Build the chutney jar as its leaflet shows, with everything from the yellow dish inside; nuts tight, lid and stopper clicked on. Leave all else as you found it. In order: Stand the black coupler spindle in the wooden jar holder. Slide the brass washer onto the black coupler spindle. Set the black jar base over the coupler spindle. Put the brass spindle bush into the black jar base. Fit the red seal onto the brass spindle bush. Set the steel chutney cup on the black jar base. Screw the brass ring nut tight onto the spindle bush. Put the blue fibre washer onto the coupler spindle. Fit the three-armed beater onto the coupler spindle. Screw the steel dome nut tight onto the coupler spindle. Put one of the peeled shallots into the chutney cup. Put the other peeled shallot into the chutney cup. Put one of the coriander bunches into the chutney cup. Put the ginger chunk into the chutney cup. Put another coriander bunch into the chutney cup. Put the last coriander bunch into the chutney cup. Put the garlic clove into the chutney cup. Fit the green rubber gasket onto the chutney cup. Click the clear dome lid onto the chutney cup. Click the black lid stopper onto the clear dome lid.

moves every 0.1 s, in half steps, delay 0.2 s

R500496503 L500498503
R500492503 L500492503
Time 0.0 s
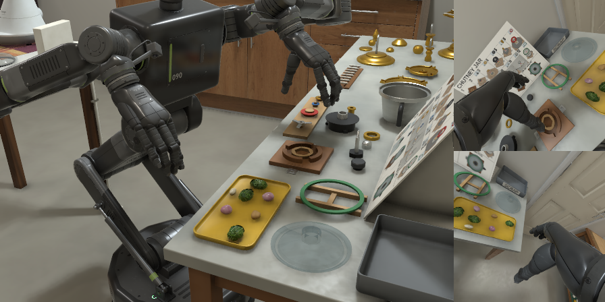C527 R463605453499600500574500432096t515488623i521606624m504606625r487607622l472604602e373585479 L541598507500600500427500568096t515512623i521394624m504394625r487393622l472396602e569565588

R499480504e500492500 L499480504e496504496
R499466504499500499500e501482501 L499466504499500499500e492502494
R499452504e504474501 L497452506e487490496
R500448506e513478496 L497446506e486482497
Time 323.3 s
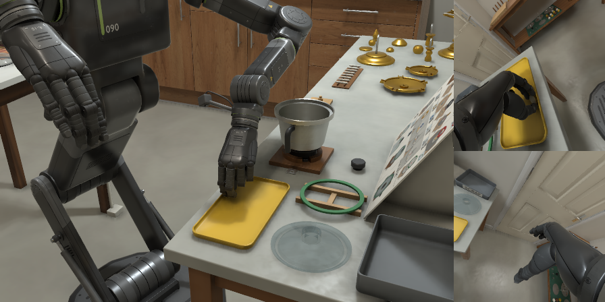C527 R444566403500600500576500435096t515488623i521606624m504606625r487607622l472604602e356551427 L498641480500600500529500596014t516469624i524440625m506440625r490460564l478461558e539576572

Lt500494499i499504499m500503499
Lr500500497l500500498
Lr500499497l500500498
Lt500493498
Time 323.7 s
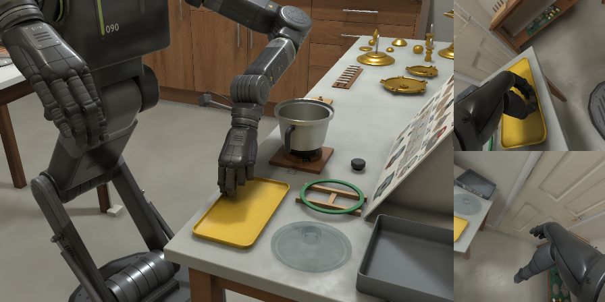C527 R444566403500600500576500435096t515488623i521606624m504606625r487607622l472604602e356551427 L498641480500600500529500596013t516468624i524440625m506440625r490460561l479460555e539576572

hold
Lr500499498l500499498
hold
hold
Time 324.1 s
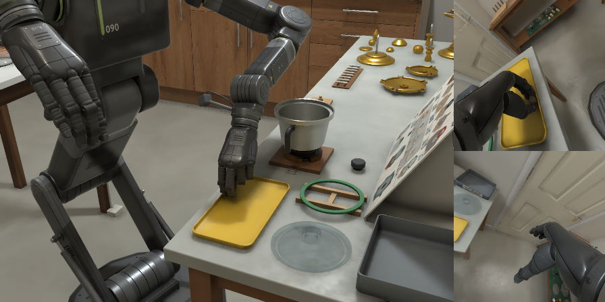C527 R444566403500600500576500435096t515488623i521606624m504606625r487607622l472604602e356551427 L498641480500600500529500596013t516468624i524440625m506440625r490459558l478459552e539576572

L500484503r500499499
L500466503
L503434506500494500500
L508410511500488500500e520458511
L524400527500486500500
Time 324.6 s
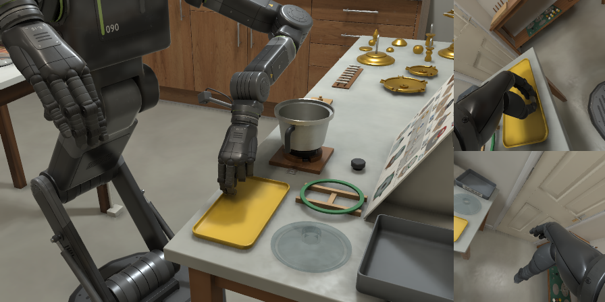C527 R444566403500600500576500435096t515488623i521606624m504606625r487607622l472604602e356551427 L498637480500600500529500596013t516468624i524440625m506440625r490458557l478459551e540573573

L540408542500486500500t500491498m500504499r499499499l500499500
L552418558500484500500t500490497i499505498m500505498
L559428568500484500500
L566436572500484500500
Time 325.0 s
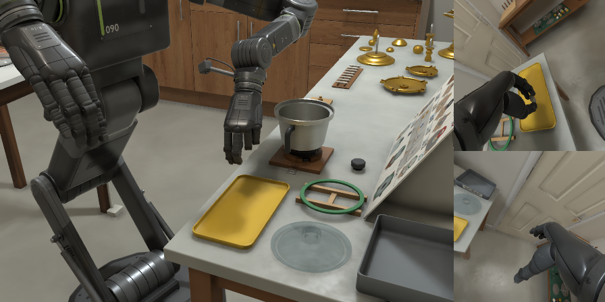C527 R444566403500600500576500435096t515488623i521606624m504606625r487607622l472604602e356552427 L504618486500600499519501598013t515468624i524440625m506440625r490457556l478458551e544563582

L569446575501486501500t500490497i499506499
L571456576501486501500
L575464581500484500500e483458602
L575480583500484500500
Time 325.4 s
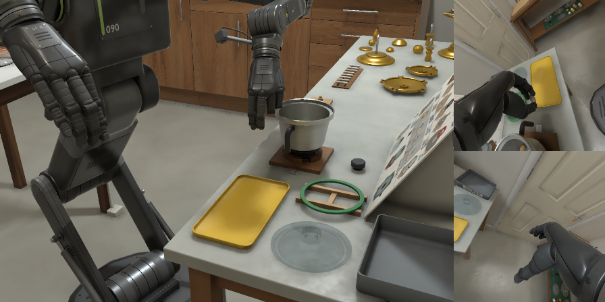C527 R444566403500600500576500435096t515488623i521606624m504606625r487607622l472604602e356552427 L517606500500600500509500600012t515467624i524440625m506441625r489457556l478458551e544555602

L576496585501484499500t501496499i500503499m500502500
L568520574503486500500
L551532554501488501500t499505503i501501501m500501502r501503510l501503508
L523524525t499504503m500501502
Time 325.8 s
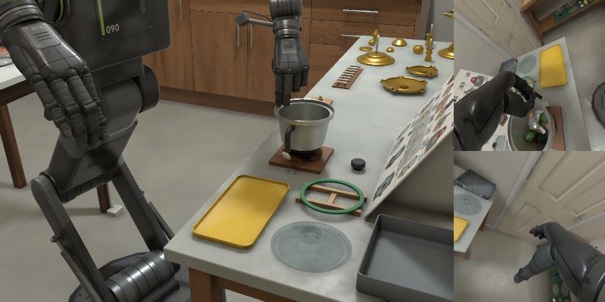C527 R444566403500600500576500435096t515488623i521606624m504606625r487607622l472604602e356552427 L530603515500600499499501600000t516458621i523446624m506445623r489457556l478458551e540550617

Li500501502m500502502l501502507
Lt500498501i500503500m500504500
Lt500496500i500503500m500503500
Lt500496500
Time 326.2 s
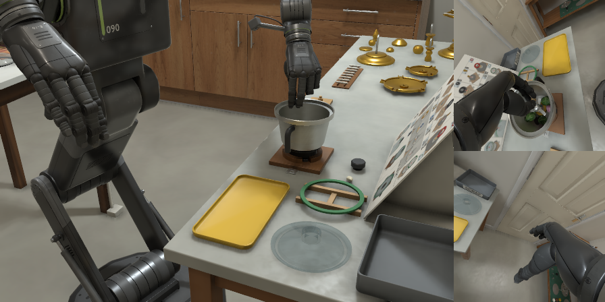C527 R444566403500600500576500435096t515488623i521606624m504606625r487607622l472604602e356552427 L536607522499600500493500600000t515462624i524446626m506447626r490460566l479461559e537550623

Lt500497499i500502499m500502499
Lt501493497i499504498m500504498r500500498l500500499
Lt501489496i498506498m499506497r500500497l500500497
Lt500496499i499502500m500502499l501500497
